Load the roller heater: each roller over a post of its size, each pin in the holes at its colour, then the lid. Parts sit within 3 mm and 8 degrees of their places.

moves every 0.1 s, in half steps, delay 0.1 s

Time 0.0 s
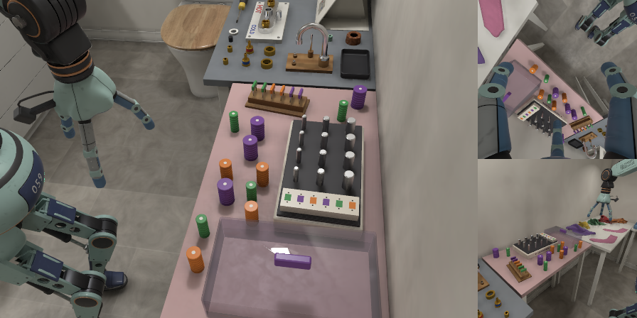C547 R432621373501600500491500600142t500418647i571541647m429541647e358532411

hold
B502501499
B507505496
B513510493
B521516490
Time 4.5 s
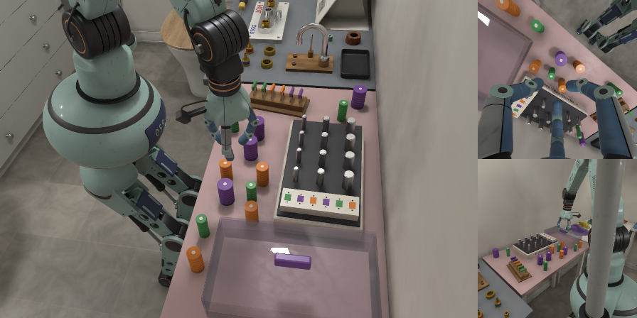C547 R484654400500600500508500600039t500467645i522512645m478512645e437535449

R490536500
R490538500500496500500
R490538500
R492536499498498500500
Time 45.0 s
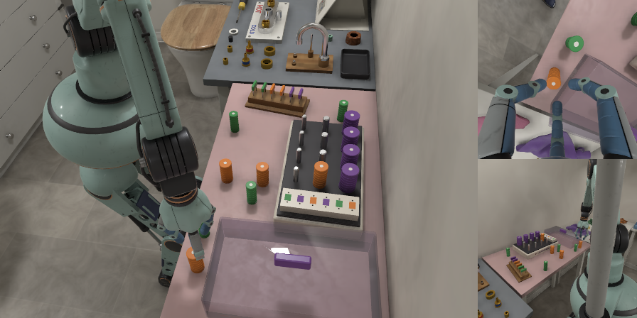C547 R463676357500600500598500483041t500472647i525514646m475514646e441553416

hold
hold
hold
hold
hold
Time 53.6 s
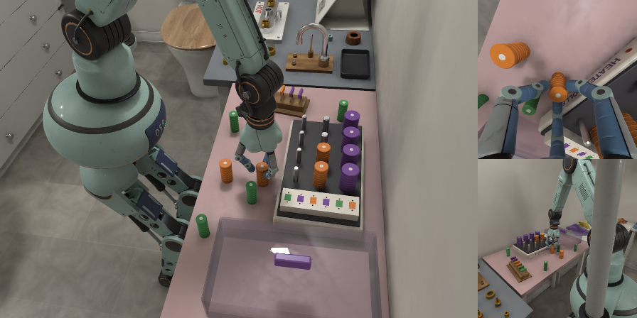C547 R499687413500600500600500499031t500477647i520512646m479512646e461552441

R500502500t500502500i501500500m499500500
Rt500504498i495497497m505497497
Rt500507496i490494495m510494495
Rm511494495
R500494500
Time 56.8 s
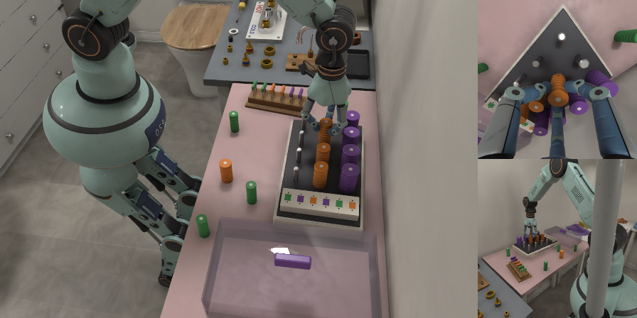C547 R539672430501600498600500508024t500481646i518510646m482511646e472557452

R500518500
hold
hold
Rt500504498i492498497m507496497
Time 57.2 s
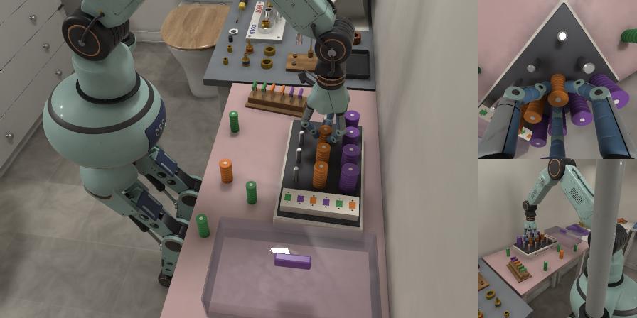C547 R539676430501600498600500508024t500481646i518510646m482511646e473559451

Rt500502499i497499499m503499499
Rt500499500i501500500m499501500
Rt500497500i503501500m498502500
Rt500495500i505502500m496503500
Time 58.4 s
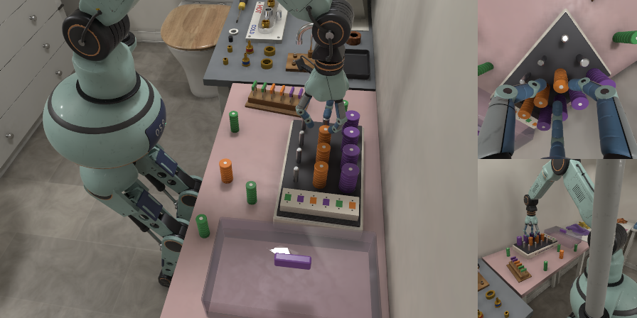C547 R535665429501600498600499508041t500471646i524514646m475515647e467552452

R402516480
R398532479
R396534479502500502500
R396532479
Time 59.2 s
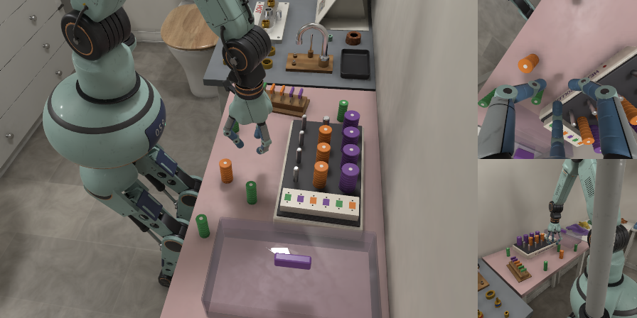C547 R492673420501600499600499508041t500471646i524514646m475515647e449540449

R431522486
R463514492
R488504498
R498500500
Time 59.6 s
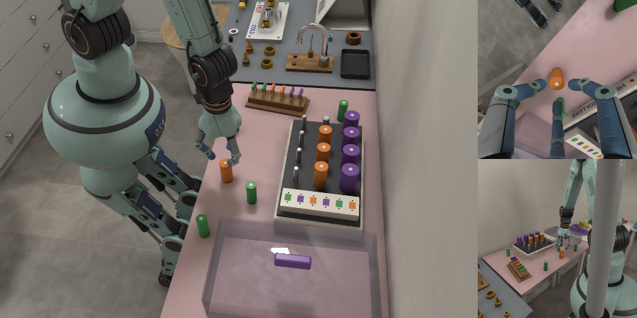C547 R477678417500600500600500508041t500471646i524514646m475515647e446540446

hold
hold
hold
hold
R500524500t500504500i497498500m504497500
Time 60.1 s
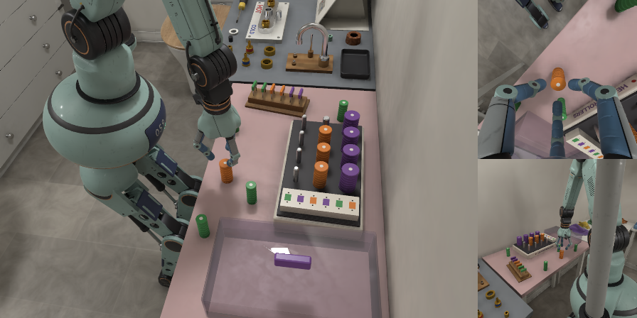C547 R477678417500600500600500508041t500471646i524514646m475515647e446540446

R500544500
R502548500t500504500i497498500m504497500
R502540500t500504500i497498500m505498500
R500526500t500504500i497498500m505498500
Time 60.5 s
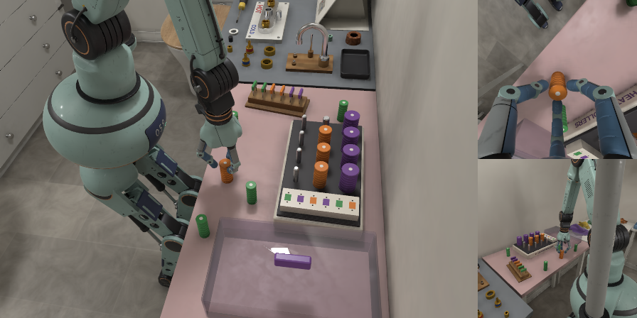C547 R477685417499600500600501508034t500475646i522513646m479512647e451544442

R500510500t500504500i497498500m505498500
Rt500504500i496498500m505497500
Rt500501500i499500500m502499499
Rt500504498i494497497m507496496
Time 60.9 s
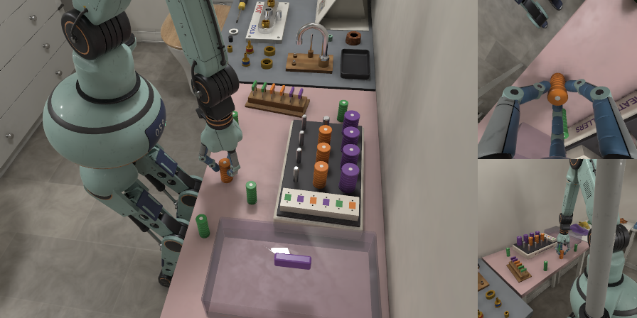C547 R477689417500600500600500508026t500479647i519511647m483510648e453546441

Rt500508496i489494494m512493493
R502496502t500511495i487492493m514492492
R515472507m513492493
R532448513t500506497i492495497m509495496
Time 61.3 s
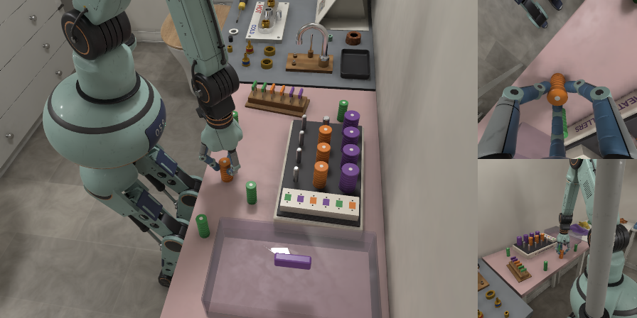C547 R477688418500600500600500508024t500480646i518510646m484509646e453546441

R559442524
R582448534
R591450538t500508497i491494495m510495495
R593450538t500509497i489493495m511494495
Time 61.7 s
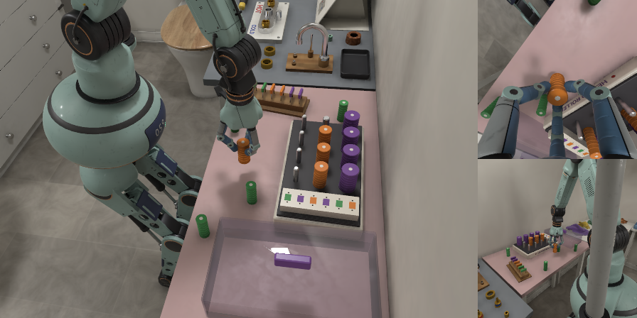C547 R491676424500600500600501508024t500480646i518510646m484509646e450541449

R593450540t500510496i488493494m513493494
R591454539
R595458540
R597466539
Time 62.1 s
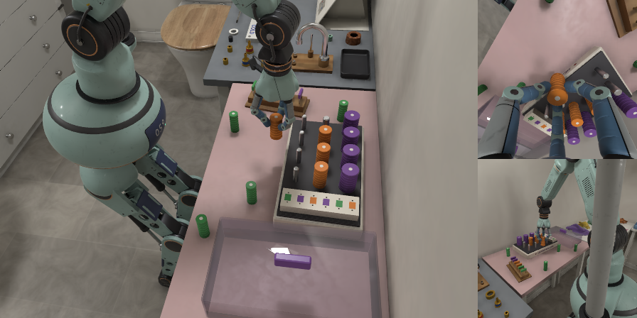C547 R512665432499600500600501508023t500480646i518510646m484509646e453542455

R599472539
R597478540500500498500
R587484537
R574488531
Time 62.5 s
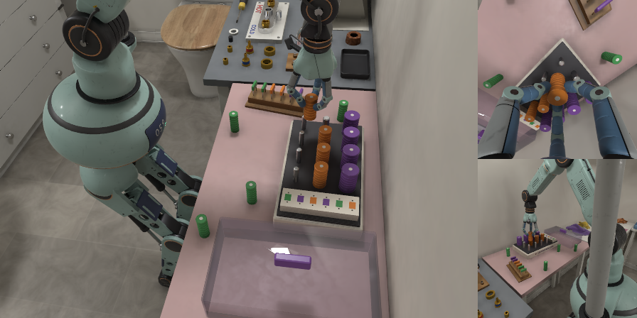C547 R533659441499600500600501508023t500480646i518510646m484509646e462547457

R545494520t500508497i490494496m511494495
R517498507t500507497i492495496m509495495
R502498500m509495496
Rt500506497
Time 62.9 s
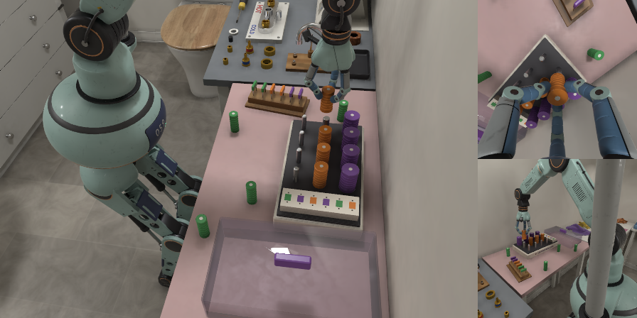C547 R541658445500600500600500508024t500480646i518510646m484509646e468552459

hold
hold
hold
R502522498
R506542499502500500500
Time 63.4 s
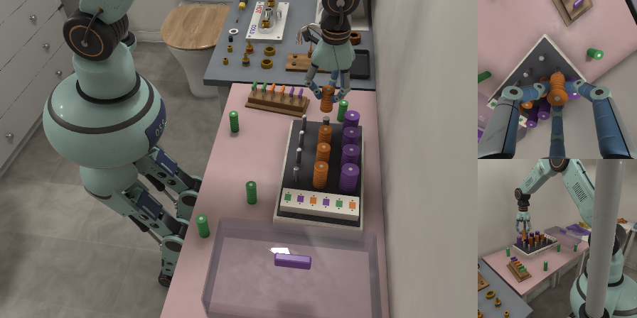C547 R541658445500600500600500508024t500480646i518510646m484509646e467552459

R506542499
R502532498
R498540500
R498550500
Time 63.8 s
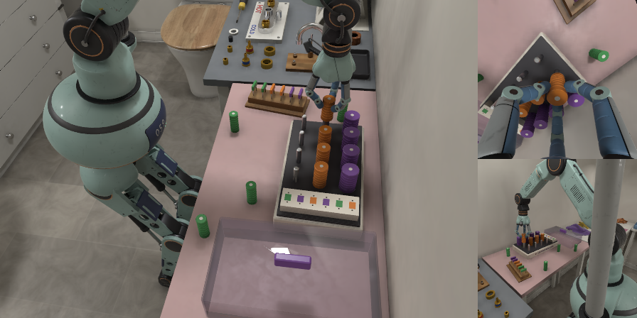C547 R542666444500600501600500508024t500480646i518510646m484509646e471555458

R500548500
R500534500
R500516500
hold
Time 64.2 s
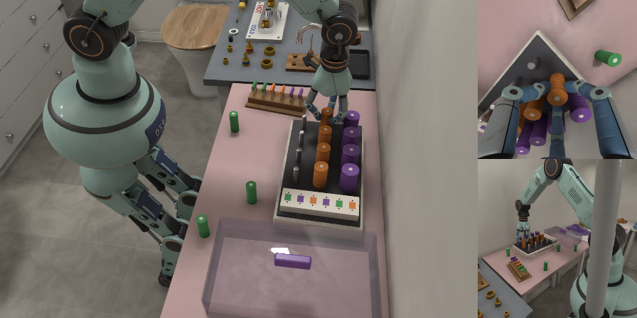C547 R542676444500600501600500508024t500480646i518510646m484509646e475560457

R500500500
Ri493495497m509496496
Rt500505498i495496498m507497497
Rt500502499i498499499m502499499
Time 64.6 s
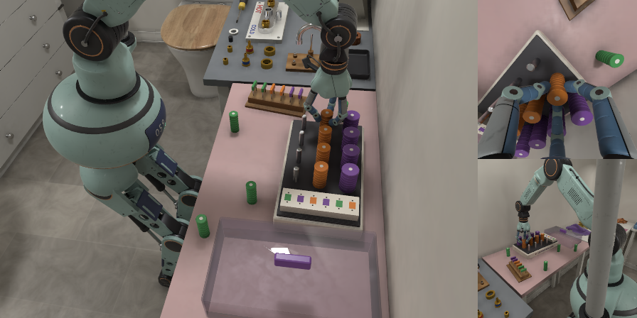C547 R542676444500600501600500508024t500480646i518510646m484509646e475560457

R500498500t500499500i501501500m499500500
Rt500497500i502502500m497501500
Rt500495500i504502500m496502500
Rt500493500i505503500m492504500
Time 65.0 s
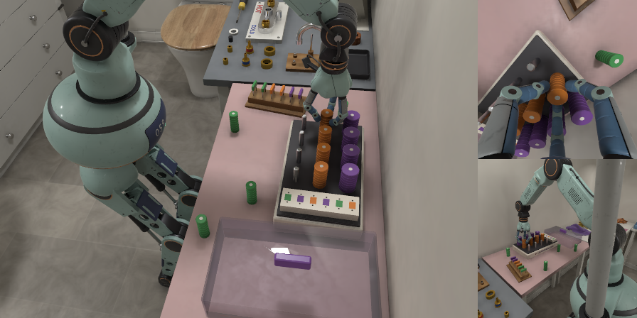C547 R542676444500600501600500508029t500477646i520512646m482510647e475560457

Rt500496500m494504500
R500494500t500501500i499500500m499501500
R500466500i498499500
R505442507t500502501
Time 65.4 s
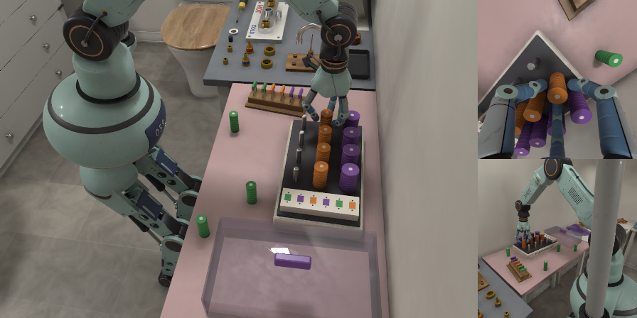C547 R542675444500600501600500508038t500474646i523514646m477513647e475559457

R522450536
R540476565
R552514580
R550544577498500500500
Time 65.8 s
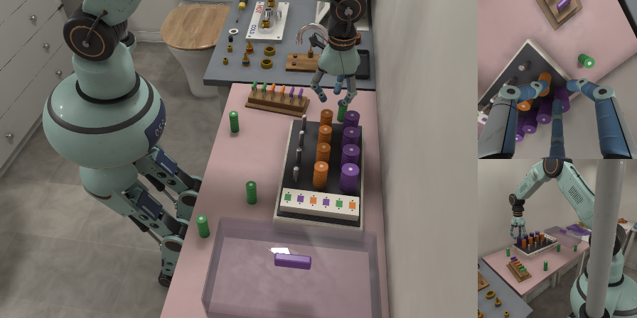C547 R548666454500600501600500508035t500475647i522513646m478513646e474558461

R543554568
R535550557
R521530532
R510512514
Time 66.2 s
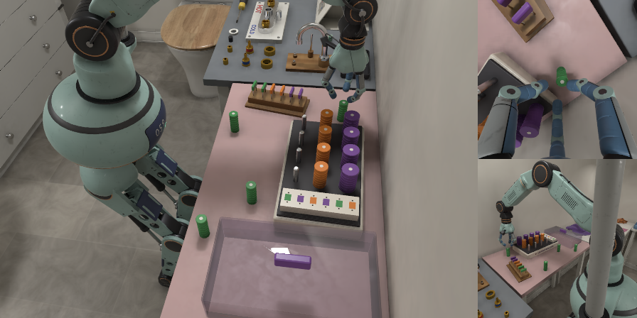C547 R557677468500600500600501508035t500475647i522513646m478513646e483568468

R502502502
hold
hold
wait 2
R500524500t500506500i497498501m504498500
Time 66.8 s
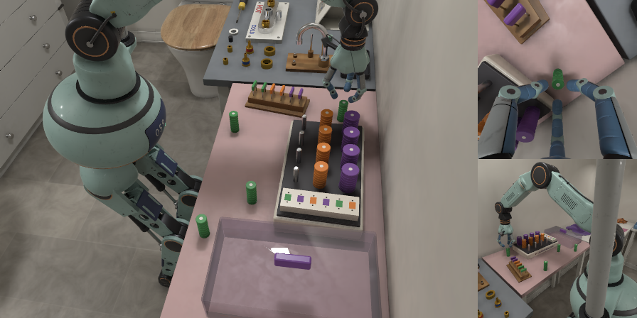C547 R558678469500600500600500508035t500475647i522513646m478513646e484569468

R500546500
R500550500t500506500i496498500m504497500
R500540500t500506500i495497500m504497500
R500526500t500506500i495497500m504497500
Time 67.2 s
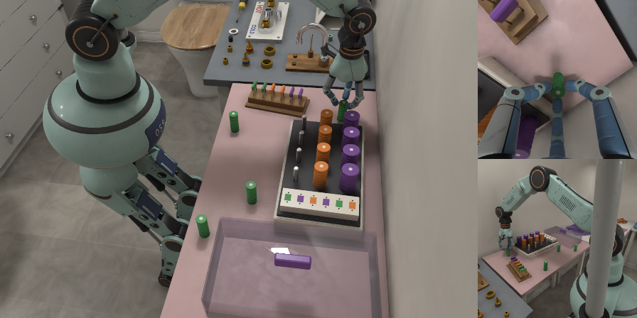C547 R558685469500600500600500508026t500481647i519511647m481511647e486573468

R500512500t500506500i495497500m504498500
Rt500502499i497498499m503499499
Rt500506497i492495496m508496496
Rt500509494i487492492m513493492
Rt500511494i485492491m514492492
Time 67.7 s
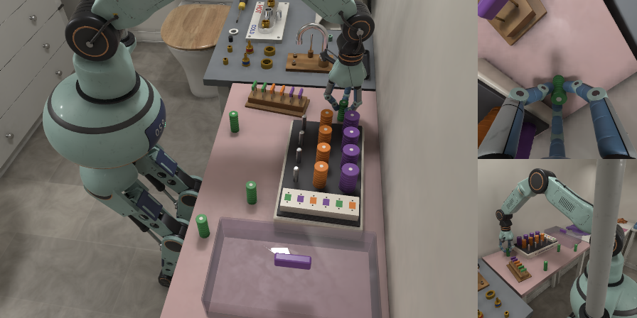C547 R558689469500600500600500508019t500485647i516509647m484509647e487575468

R498496498t500510495
R489468492m513494493
R478440484i486493493
R456426470
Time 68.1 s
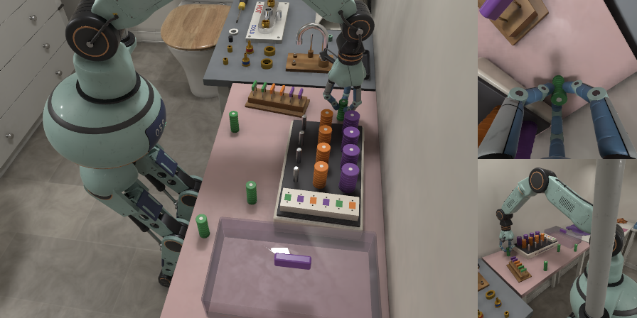C547 R557686468500600500600500508017t500486646i516509646m484508646e486573468

R438428459
R431430452
R426434447
R424440445
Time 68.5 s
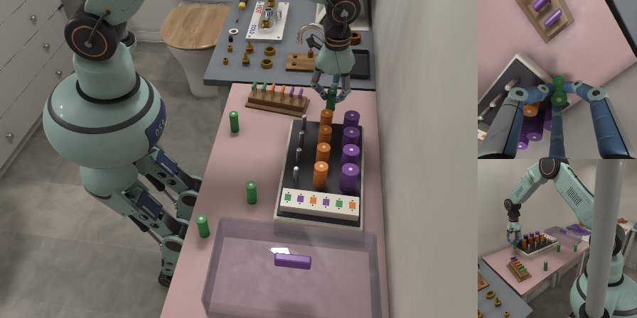C547 R545671460501600500600499508017t500486646i516509646m485508646e474557464

R425446449
R444460460
R464474476
R484488487i486492492m514495493
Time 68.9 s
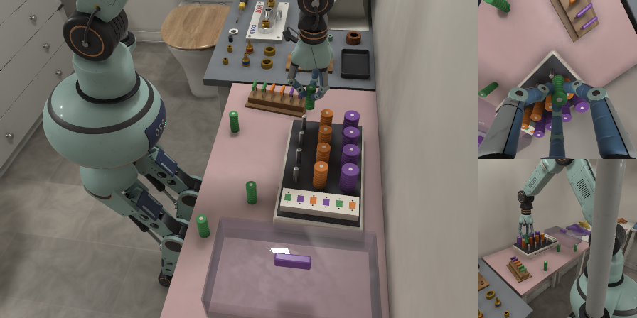C547 R530659449501600500600499508017t500486646i516509646m485508646e460545461

hold
hold
hold
hold
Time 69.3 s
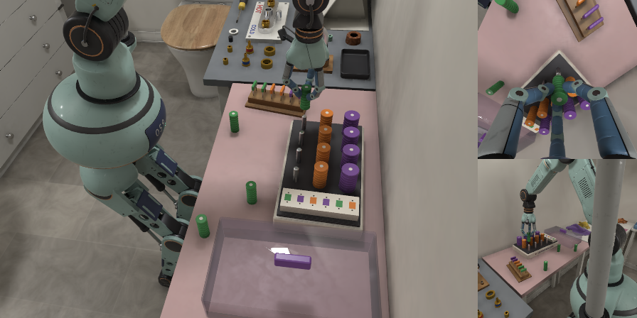C547 R528658448500600500600500508017t500486646i516509646m485509646e458544461

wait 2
R500522500502500500500
R498542500t500509496i485493492
R498542498
R500534500
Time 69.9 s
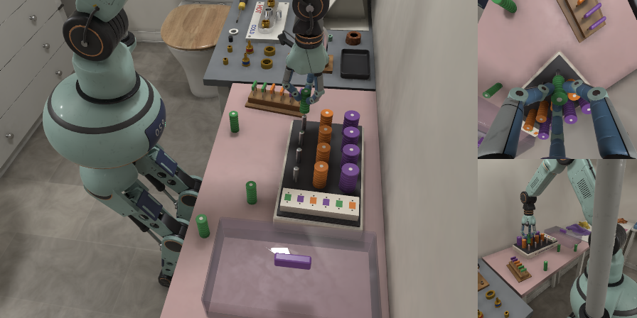C547 R528662448500600501600500508017t500486646i516509646m485509646e461546460

R500540500
R500550500500500498500
R500546500
R500534500
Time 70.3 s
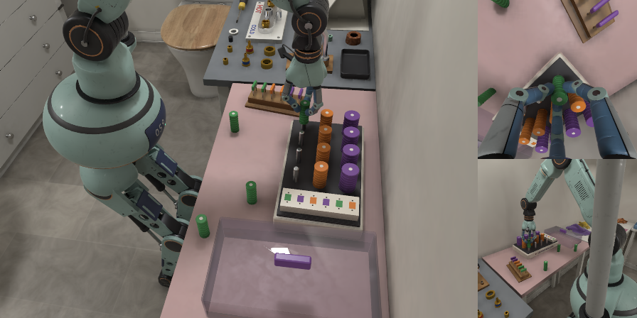C547 R528672448500600501600500508017t500486646i516509646m485509646e465550459

R498518500
hold
hold
Rt500507497i488495494m510496495
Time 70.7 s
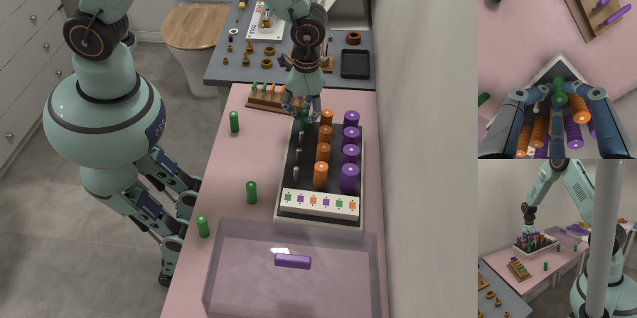C547 R527676447501600501600499508017t500486646i516509646m485509646e467552458

R500498500t500502499i496498498m504499499
Rt500499500i501500500m499500500
Rt500497500i503501500m498501500
Rt500495500i504502500m496502500
Rt500490500i506504500m493504500
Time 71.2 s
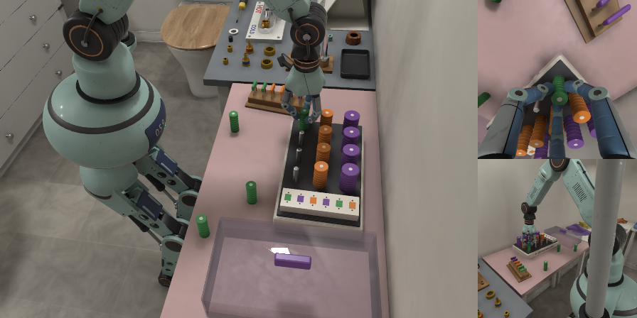C547 R527676447501600501600499508021t500484646i518510647m483510646e467551459

Ri504502500
R500490500i502501500m498502500
R500460502
R489436504
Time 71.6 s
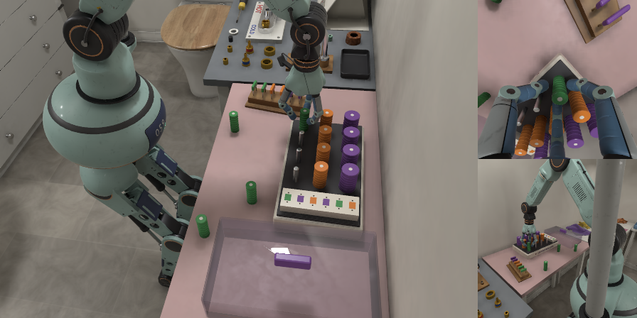C547 R527675447501600501600499508036t500475646i522513647m477513646e467551459

R457440513
R427462524
R410498532
R403528533
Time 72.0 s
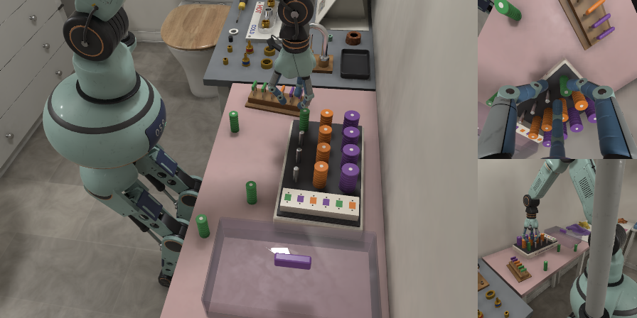C547 R519664450501600501600499508035t500475646i522513647m478513646e455542461

R401540532500500502500
R404540531
R401540532500500502500
R410538530
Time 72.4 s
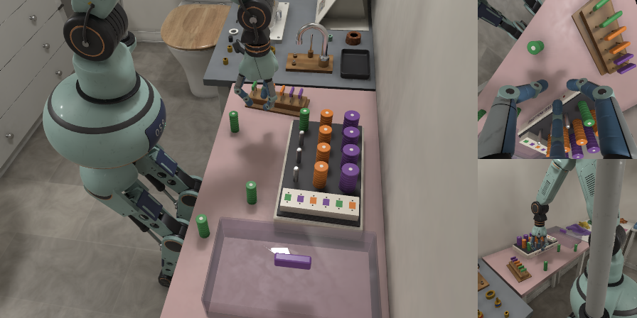C547 R498671457501600500600499508035t500474646i522513647m478513646e448537464

R429530523500500502500
R453518516
R478508509
hold
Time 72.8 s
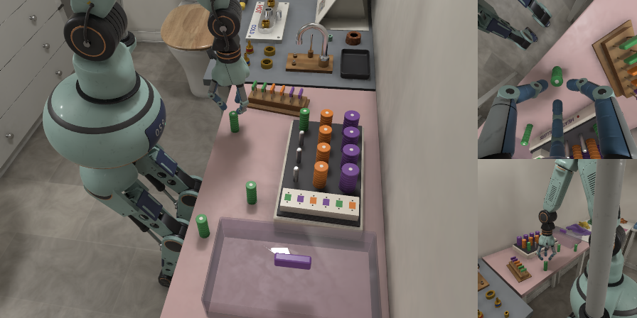C547 R482678462500600500600500508035t500474646i522513647m478513646e445536466

hold
hold
hold
hold
hold
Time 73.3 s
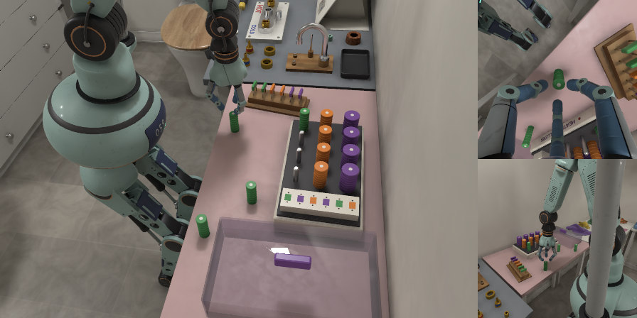C547 R481678463500600500600500508035t500474646i522513647m478513646e445536466

R502522500t500504500i495497500m503498500
R502544500
R504550501t500504500i495497499m503498500
R502542500t500504500i495497499m504498500
